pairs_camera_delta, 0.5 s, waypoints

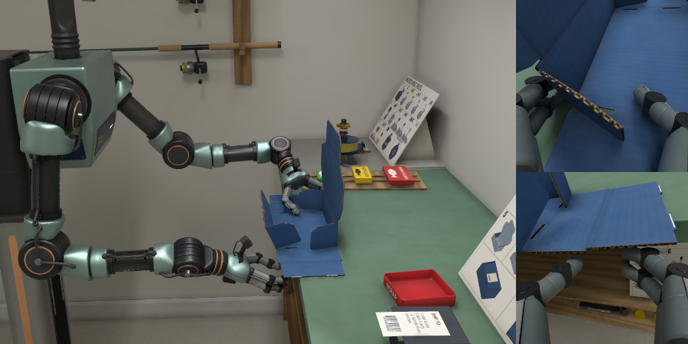R 52 246 1435, 90 22 37, 25 44 -86, 43, tips 0 -31 146, 12 29 147, -12 29 146. L 152 101 1723, 35 72 -60, -93 29 -20, 75, tips 0 44 145, 12 -49 146, -12 -47 146. Base. Camera 664, -2 -95 -31

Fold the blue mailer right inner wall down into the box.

R: position x=+10 y=-28 z=-7 rotation rx=-22.0 ry=-10.8 rz=-8.5 thumb thumb_x=+0 thumb_y=-1 thumb_z=+0 index index_x=+0 index_y=+0 index_z=+0 middle middle_x=+0 middle_y=+0 middle_z=+0 | L: position x=-1 y=+13 z=+10 rotation rx=+1.9 ry=+0.3 rz=-0.8 grip=-4 thumb thumb_x=+0 thumb_y=+0 thumb_z=+1 index index_x=+0 index_y=+4 index_z=+0 middle middle_x=+0 middle_y=+4 middle_z=+0 | base forward=+0 left=+0 turn_left=+0.0
